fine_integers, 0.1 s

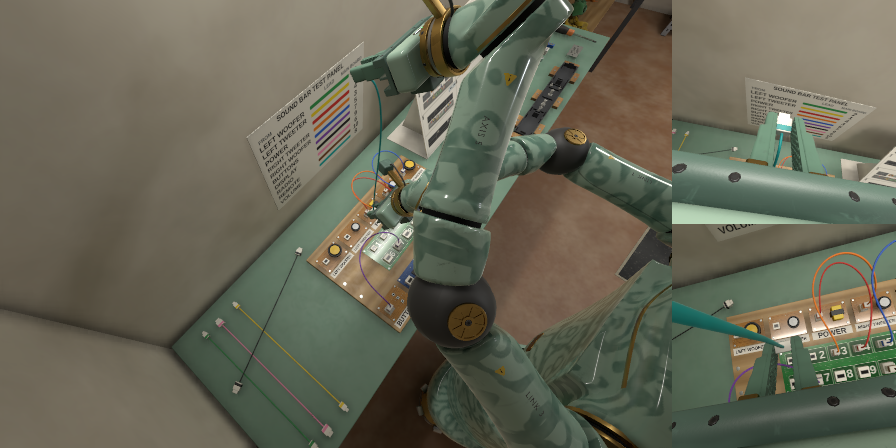R 620 87 214, 54 10 -84, 17 -98 -1, 17. L 660 95 582, 83 15 -54, 17 -98 0, 17. Base. Camera 357 392 869, 40 -28 -87, -66 -75 -6
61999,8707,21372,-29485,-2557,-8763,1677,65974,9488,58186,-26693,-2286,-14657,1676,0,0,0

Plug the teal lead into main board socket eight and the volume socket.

62050,8713,19314,-29495,-2549,-8757,0,66268,9480,56126,-26695,-2290,-14649,0,-7,6,0
